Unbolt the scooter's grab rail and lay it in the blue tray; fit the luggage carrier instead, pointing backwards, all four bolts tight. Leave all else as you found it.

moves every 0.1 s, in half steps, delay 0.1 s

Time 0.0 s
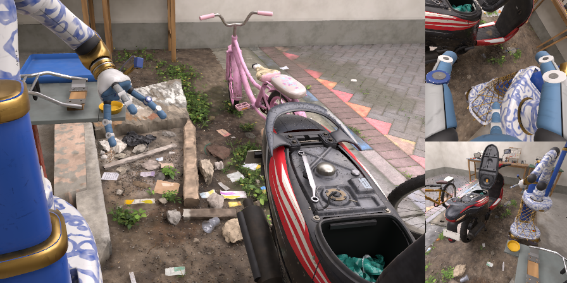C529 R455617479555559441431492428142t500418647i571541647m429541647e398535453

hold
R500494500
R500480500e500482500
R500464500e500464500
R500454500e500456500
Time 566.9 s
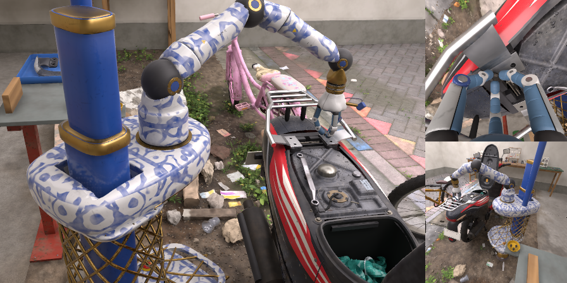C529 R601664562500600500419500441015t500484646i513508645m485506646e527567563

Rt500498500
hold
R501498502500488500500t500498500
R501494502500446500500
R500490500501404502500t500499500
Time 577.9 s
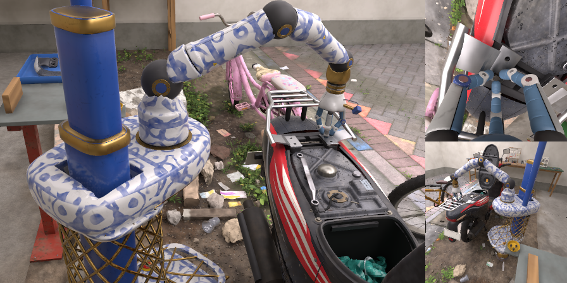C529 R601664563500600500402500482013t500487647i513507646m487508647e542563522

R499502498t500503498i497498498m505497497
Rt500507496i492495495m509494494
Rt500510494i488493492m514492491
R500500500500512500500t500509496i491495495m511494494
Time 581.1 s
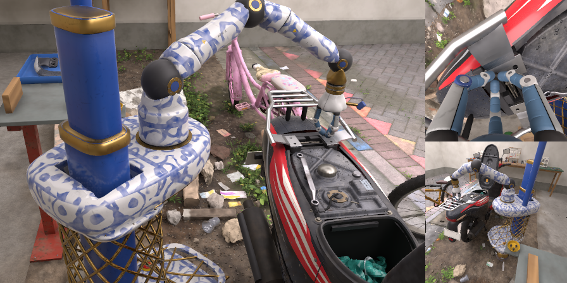C529 R601664563500600500420500440008t500489646i509507645m488503645e527567563

Ri491494495m510493494
hold
Rt500506497i494496496m508495496
Rt500502499i498499499m502498499
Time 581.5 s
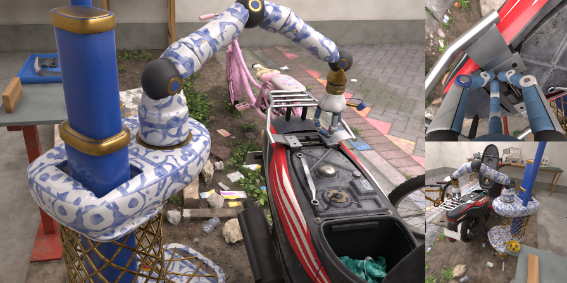C529 R601664563500600500419500441009t500488646i510507645m488504646e527567563

R498502501t500499500i500501500m499500500
Rt500498500i501501500
Rt500498500i501501500m498501500
Rt500497500i502501500m497501500
Rt500496500i502502500m496502500
Ri503502500
R500500500500488500500t500497501m497502501
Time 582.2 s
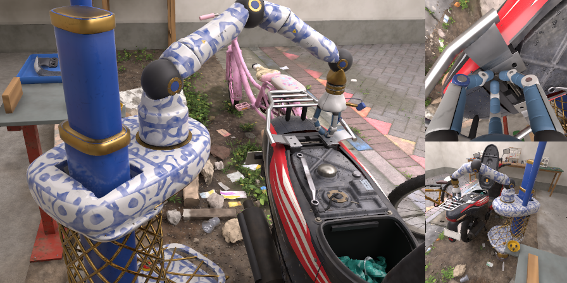C529 R601664563500600500419500441014t500485645i512508645m486505645e527567563

R500496500500446500500t500497501m497501501
R500490500500404500500
R502488499500384500500i499499500m499501500
R500490500501380502500i501499500m501502500
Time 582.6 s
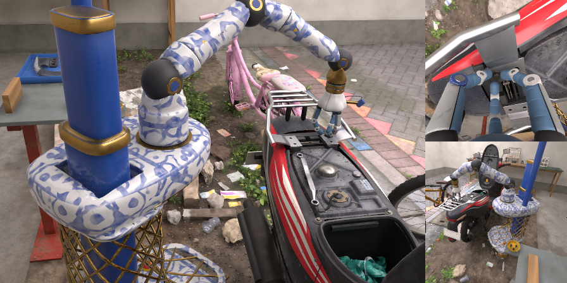C529 R601663563500600500457500410020t500482646i514510645m483506646e528564559

R500494500501382502500i501499501
R500498497501380502500i502500501
R499500498503380500500t500500501m500501501
R500500500502382499500
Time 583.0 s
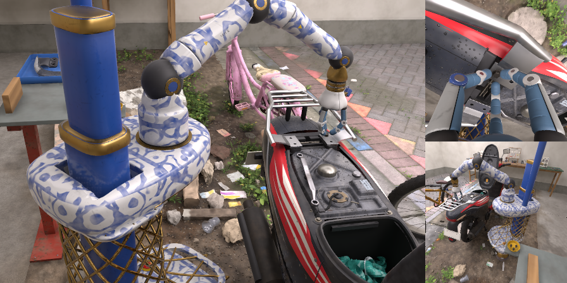C529 R601662563500600500544500410020t500482646i515509646m484508646e531561553

R500498500500380500500e507492478
R500498500501380502500
R500500500501380502500
R502500499500384500500
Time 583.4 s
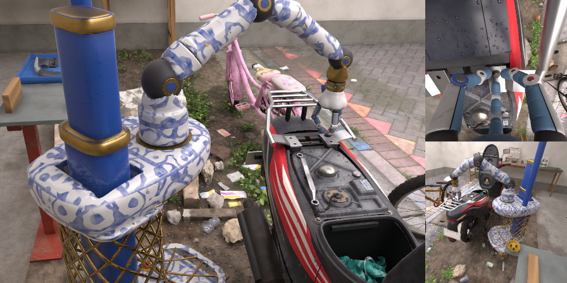C529 R601662563500600500598500478021t500482647i515509646m484509647e533559547

R500498500500380500500
R500498500501382502500
R500500500501382502500
R500500500501382502500
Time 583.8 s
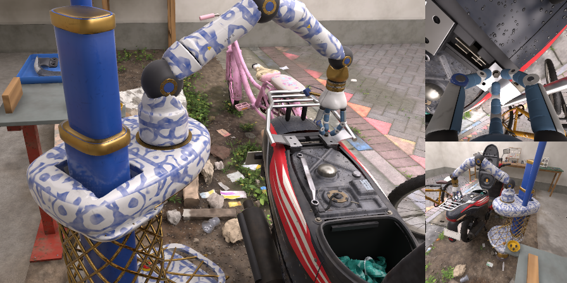C529 R601662563500600500578500562021t500482647i515509646m484509647e535558541

R500500500503380500500
R500500500503380500500
R500500500500382500500
R500498500500382500500
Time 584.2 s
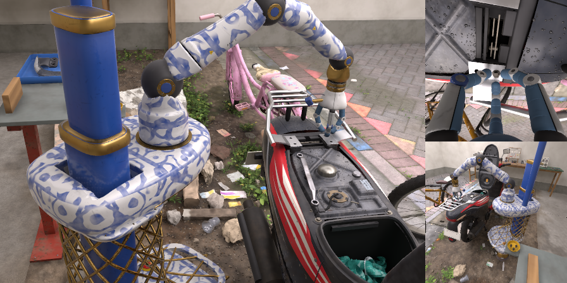C529 R601662563500600500499500600021t500482647i515509646m484509647e537559534

R499498498501382502500
R499500498501382502500
R500502500502382499500
R500504500502382499500
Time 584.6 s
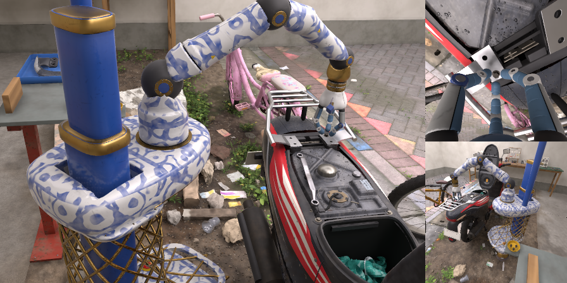C529 R601662562500600500415500553021t500482647i515509646m484509647e540560527

R500506500502382499500
R500506500500394500500
R500506500500436500500
R500508500t500504500i498499501m504499500
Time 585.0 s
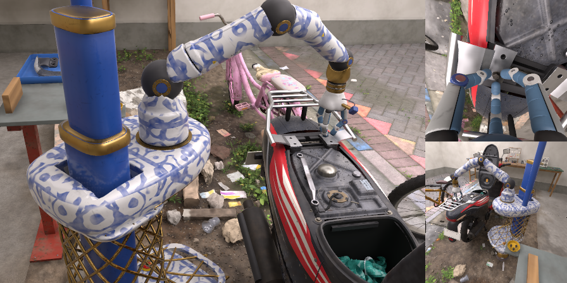C529 R601663562500600499401500486021t500482647i515509646m484509647e542563523

Rt500506500i497498501m505498500
R500502500500500500500t500505500i496497500
Ri495497500m504497500
Rt500504498i495497497m505497497
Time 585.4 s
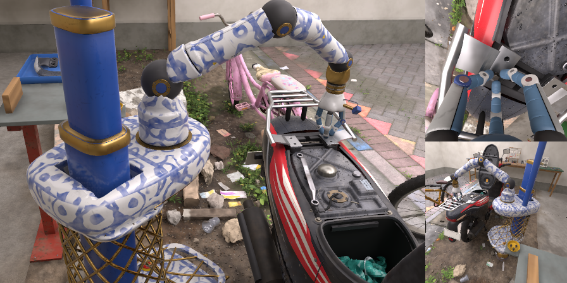C529 R601664562500600500402500482013t500487647i513508647m487508647e542563523

Rt500507496i491495494m510494494
R500502500500512500500t500510494i489493492m513492491
R500500500500552500500t500506496i494496496m508494495
R499500498500592500500t500506497i494497497
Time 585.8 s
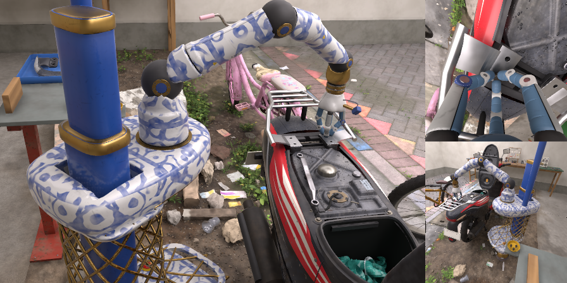C529 R601664563500600500400500490008t500489646i510505645m490507646e542562524

R499500498500610500500i493497496
R500500500498612501500t500508497i492496496m509493495
R500500500498612501500t500509496i491495495m510493494
R500500500500612500500i490495494m511492493
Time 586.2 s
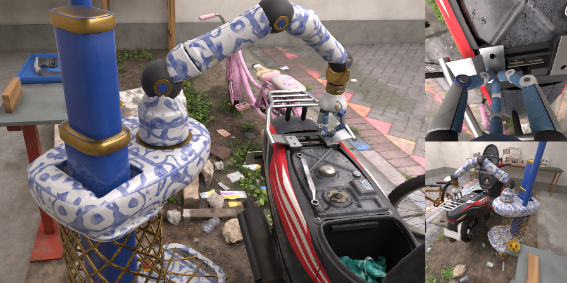C529 R601664563500600500424500566008t500489646i510506645m489507646e540560529

R500500500500612500500
R500500500498612501500
R500500500498614501500
R500500500499612498500
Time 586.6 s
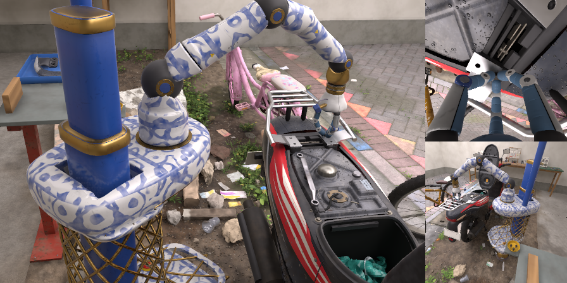C529 R601664562500600500499500600008t500489646i510506645m490507646e537559536

R500500500499612498500
R500500500498612501500
R500500500498612501500
R500500500500612500500
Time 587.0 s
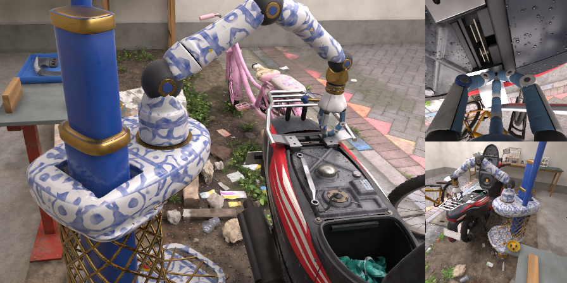C529 R601664563500600500575500567008t500489646i510506645m490507646e535559542

R500500500499610498500
R500500500499612498500
R500500500500612500500
R500500500500612500500
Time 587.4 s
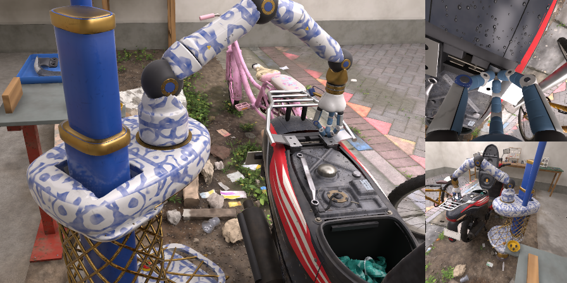C529 R601664563500600500598500478008t500489646i510505645m490507646e533560548

R500502497497610500500
R499502498497610500500t500509495i489497495m509490493
R500500500500612500500
R500502500500612500500i487501495m507487494
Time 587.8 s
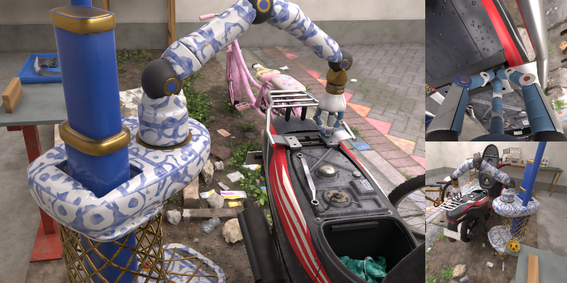C529 R601664563500600500558500419008t500489646i512502645m491509645e531562554

R499502498499614498500
R499502498497612500500
R502504499498612501500t500507496i489504497m503489496
R500508500500600500500t500502499i496501499m501498499
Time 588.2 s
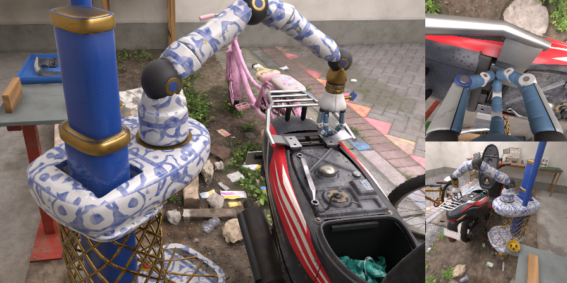C529 R601663562500600500477500403001t500492644i508504644m493504644e529565559

R500510500500562500500t500501500i497498499m503499498
Rt500501500i497497498m504498498
R500510500498502501500t500502499i495497497m505497497
Rt500503499i494496497m507496497
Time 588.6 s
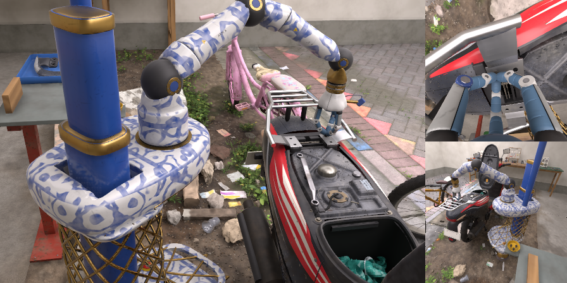C529 R601663562500600501442501418000t500493643i507505644m493504644e528565561

Rt500504499i494495496m508496496
R500500500500500500500
Rt500504498i493495496m508495495
hold
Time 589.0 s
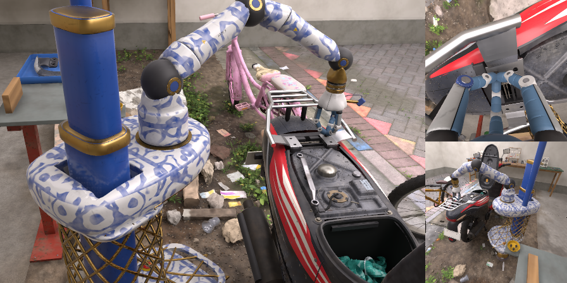C529 R601663562500600500442500419000t500493644i507504643m493504644e528565561

hold
R500500500500500500500
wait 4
Rt500502499i495497497m506497497
Rt500496501i502501500m499501500
Rt500490502i508504502m492504502
Rt500488503i510505503m491505503
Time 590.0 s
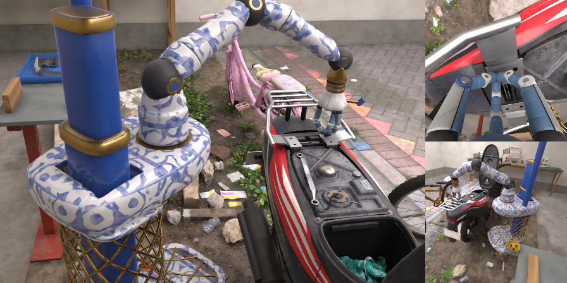C529 R601663562500600500442500419005t500489644i509505644m491505644e528565561

Ri508504503
hold
R500498500
R500496500500498500500
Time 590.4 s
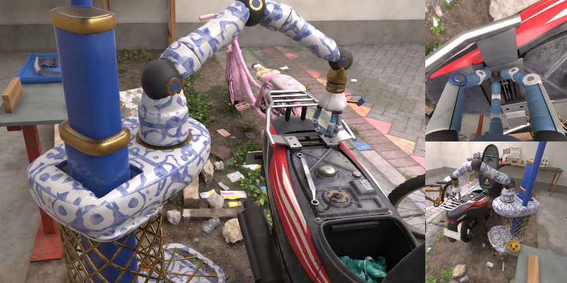C529 R601663562500600500442500419022t500481647i516509647m484509647e528565561

R500488500
R500478500500498500500
R496472501500484500500
R490470504500466500500t500501500i499500500
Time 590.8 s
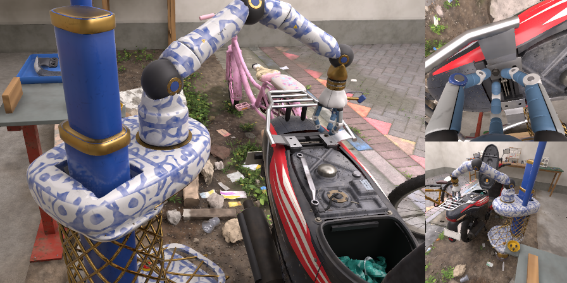C529 R600659563500600500447500415022t500481647i516509647m484509647e527563560

R481458506502454496500
R472440508504448489500
R458428513504446480500t500501500
R442428519505444475500
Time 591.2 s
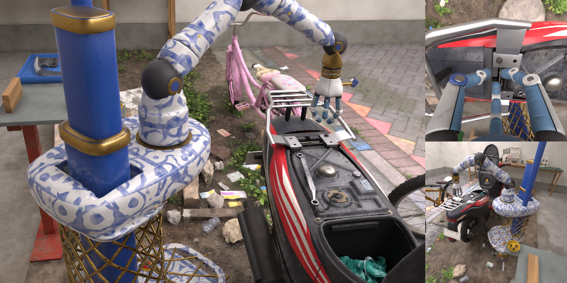C529 R593645565511599505487506401021t500482647i516509647m484509647e517549557

R425438523505444472500
R410454525506442471500
R400474534504440470500
R396490542502442472500
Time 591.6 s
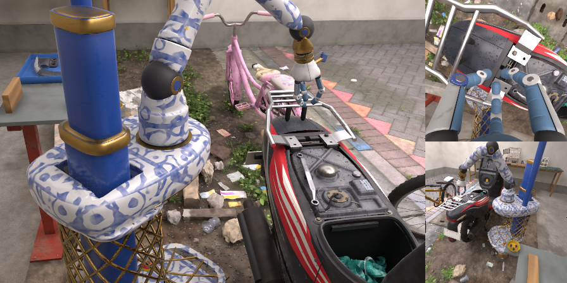C529 R576637571527595515527508404020t500482647i516509647m484509647e496530546

R394496555502440472500
R396496561501438473500
R403494565497438476500
R405494574496438480500
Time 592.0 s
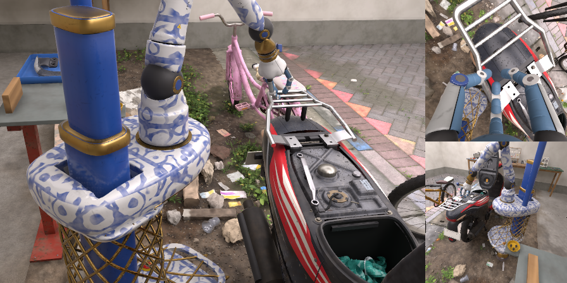C529 R554636584536588530568497426020t500482647i516509647m484509647e484523535

R408492577493438482500
R408492577490438485500
R405494574488436486500
R403494571488436486500
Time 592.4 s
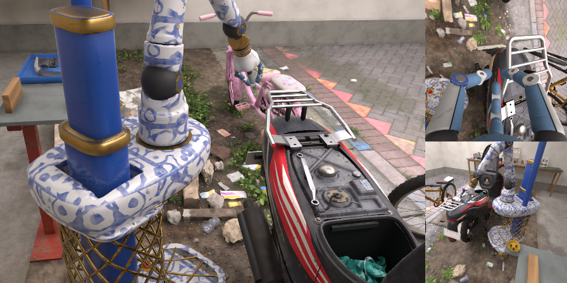C529 R531635603530587540594481472020t500482647i516509647m484509647e478522534

R399494564488438484500
R395494559490438482500
R391496552491436484500
R390496545491436484500
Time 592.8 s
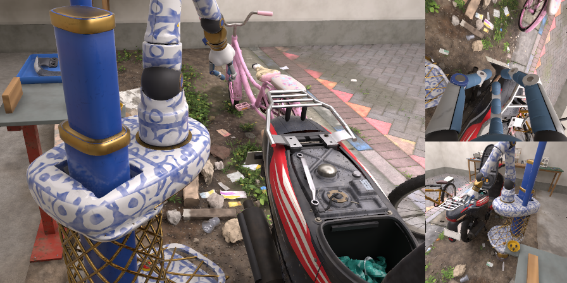C529 R511634614522586545594469514020t500482647i516509647m484509647e473522535

R388498539493436482500
R384500531493436482500
R383502524496436483500
R381502518496436483500
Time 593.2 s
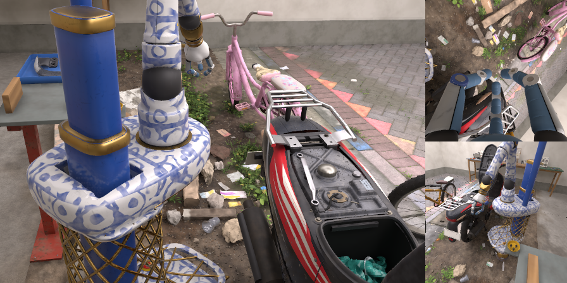C529 R486634622512586549571458557020t500482647i516509647m484509647e469522536

R382502510493438482500
R378504505491438484500
R378506500485438486500
R378506494480438486500
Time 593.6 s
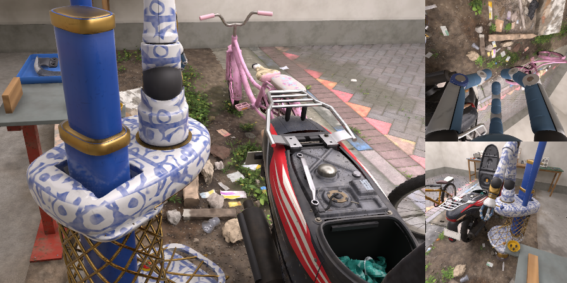C529 R460635623501589545531457585020t500482647i516509647m484509647e465522538

R380506493475438487500
R379506491474438488500
R387514495474440488500
R397522497473440487500
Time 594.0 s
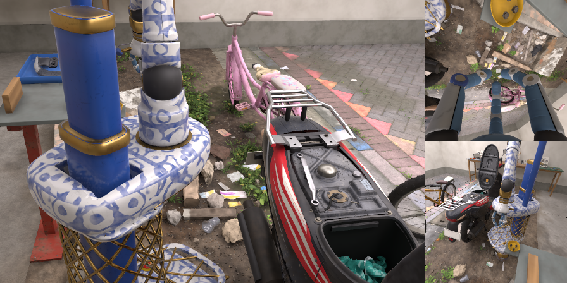C529 R434637621495596527485473595020t500482647i516509647m484509647e461525546

R412536502473440487500
R429550506471444488500
R441562509475444490500
R454570511482448492500
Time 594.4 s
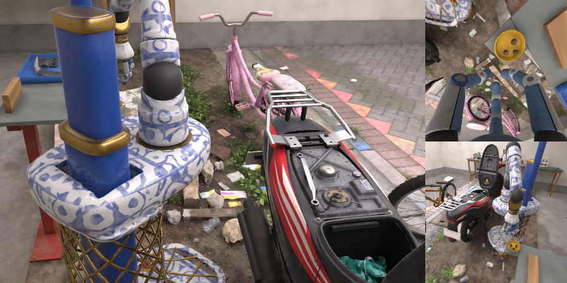C529 R418647622499600505443495582020t500482647i516509647m484509647e455537565

R467568510490450495500
R472560511497450500500
R480542507500466503500
R487528503501486502500
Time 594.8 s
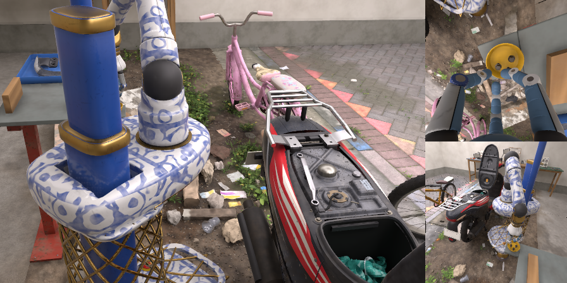C529 R411660624500600499419501559020t500482647i516509647m484509647e451547575

R493514501
R497506500
R500500500
hold
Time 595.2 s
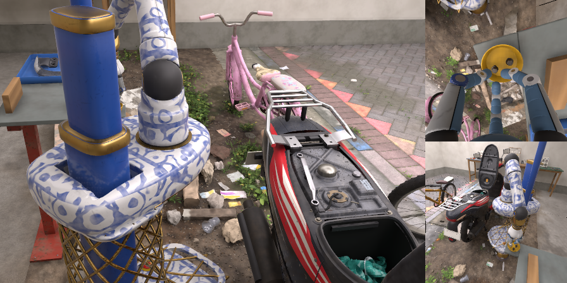C529 R410662624500600500418500558020t500482647i516509647m484509647e450548576

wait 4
R500506500
R501514502
R504520502
R504524502
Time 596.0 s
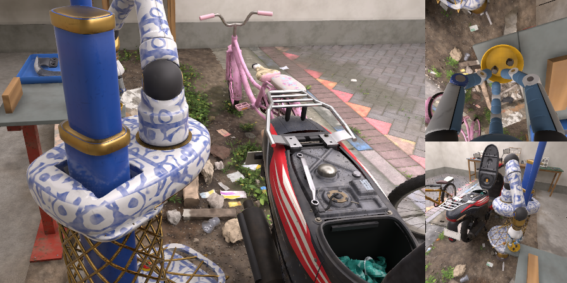C529 R410664624500600500418500558020t500482647i516509647m484509647e450549577

R504524502
R501520502
R500514500
R500508500
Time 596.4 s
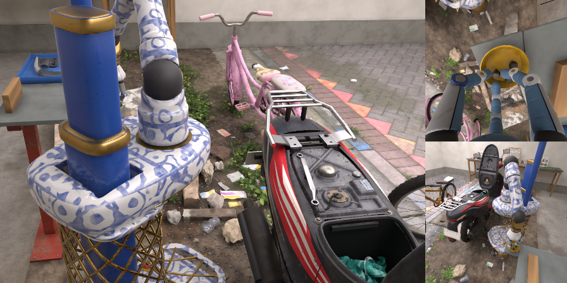C529 R411669625500600500418500558020t500482647i516509647m484509647e449552579

hold
hold
hold
Rt500503500i497498500m503498500
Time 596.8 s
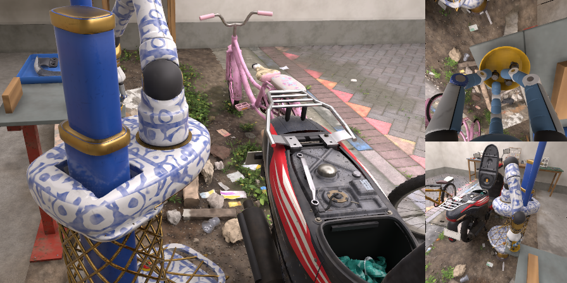C529 R411669625500600500418500558020t500482647i515509647m485509647e449552579

Rt500505500i496497500m504497500
Rt500505500i495497500m505497500
Rt500501499i498499499m502499499
Rt500504498i494496497m506497497
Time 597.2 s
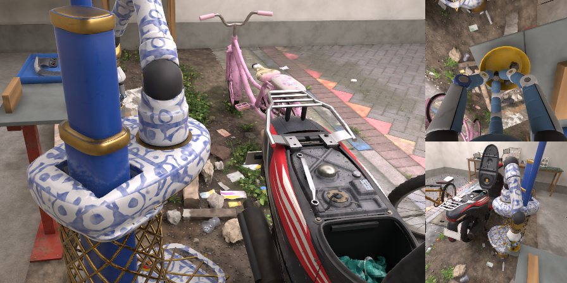C529 R411669625500600500418500558012t500486646i512507647m488507647e449552579

Rt500505497i493496496m506496496
Rm506496497
Rt500506498i493496496m507496497
Rt500506497i492495495m508496496
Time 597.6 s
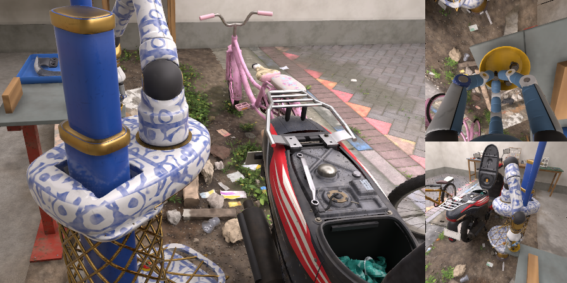C529 R411669625500600500418500558009t500487646i511506646m490506646e449552579

hold
Rt500506497
R500498500m507495496
R502488499500498500500
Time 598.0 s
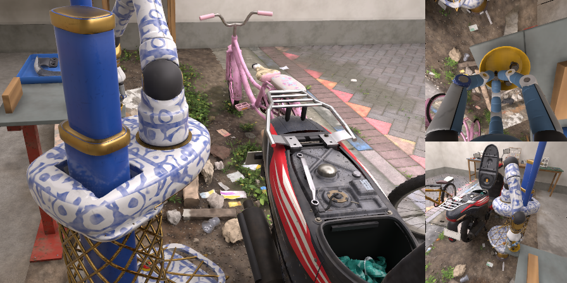C529 R411669625500600500418500558008t500488646i511506646m490506646e449552579

R504472499500496500500
R509450495507494502500
R516432491512492505500
R528414486519492507500
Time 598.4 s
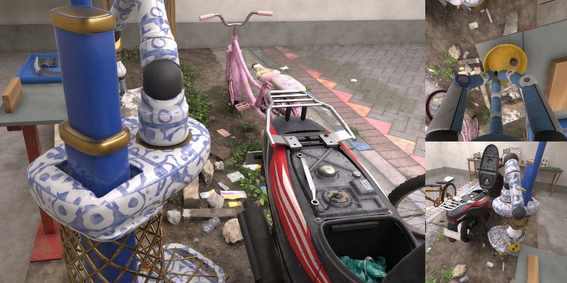C529 R413659624498600505416496554008t500488646i511506646m490506646e453544573

R538404486526494509500
R551410485529494506500
R566424488530494504500
R583446492528494499500t500507497m508495495
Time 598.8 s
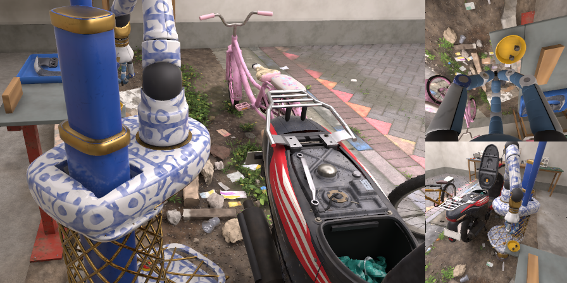C529 R424640621492596526414480547008t500488646i511506646m490506646e462528553

R597464498529494496500t500506497i493495496m507495496
R606478503526494493500
R614486507524494488500
R617490510518496484500
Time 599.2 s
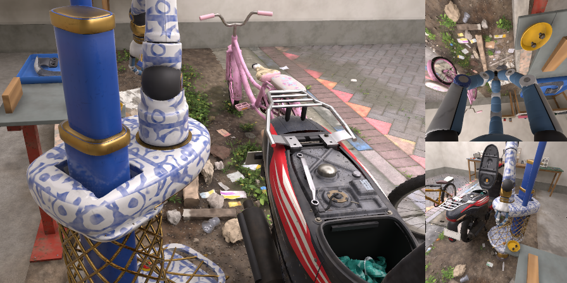C529 R450634622496589546410477537008t500487646i511506646m490505646e467522539

R617492510512496484500
R619492506506496482500t500508496i490494495m509494495
R616492500501498480500t500507497i492495496m507495496
R615492493499498480500t500508496i490494495m508494495
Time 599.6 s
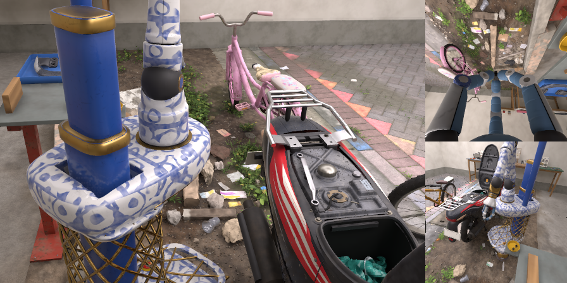C529 R472633623505587550407486534008t500487646i511506646m490505646e471521535

R619494487497498481500t500509496i489494494m510493494
R618494480496498483500t500510495i488493493
R614494476494496481500i489493493
R612496467494496481500
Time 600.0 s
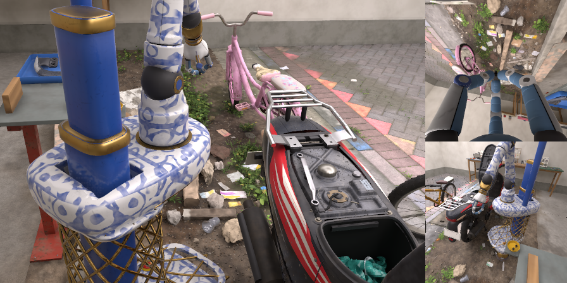C529 R497632619515587548405499532008t500488646i510506646m490505646e476521533

R611498460493496482500
R607496452491498484500
R606496448491498484500
R602498443491496484500
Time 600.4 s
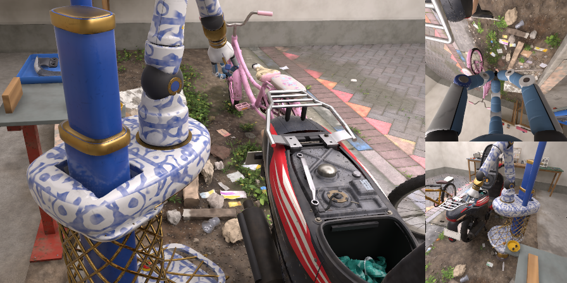C529 R521632609525587543405512529008t500488646i510506646m490505646e481521530

R601500436488496484500
R596502430485496486500
R590502424482496492500
R587500420477496498500
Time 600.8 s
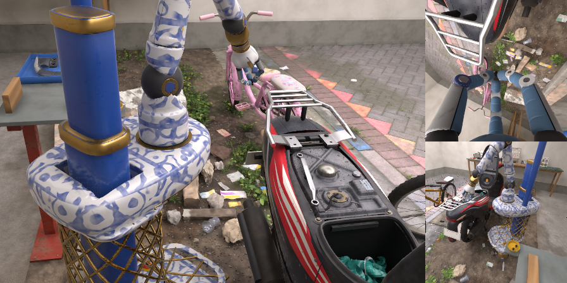C529 R542633594531588535406524524008t500488646i510506646m490505646e486522526

R581502416474496504500
R577504412474496509500
R570506410474494512500
R562512409476494515500e544514493
